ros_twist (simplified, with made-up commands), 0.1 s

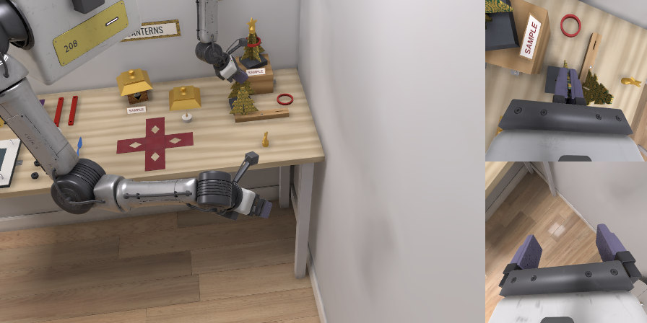R 504 15 297, 3 58 -81, 99 12 12, 94. L 51 576 138, 40 51 -77, 79 -62 0, 3. Base. Camera 1012 -600 1263, -45 54 -72, 79 61 -4

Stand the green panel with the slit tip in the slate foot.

right_twist: {linear: {x: 0.000, y: 0.000, z: 0.000}, angular: {x: 0.00, y: 0.00, z: 0.00}}
right_gripper: {position: 0.094}
left_twist: {linear: {x: -0.007, y: 0.000, z: -0.002}, angular: {x: 0.00, y: 0.00, z: 0.00}}
left_gripper: {position: 0.000}
cmd_vel: {linear: {x: 0.000, y: 0.000}, angular: {z: 0.00}}
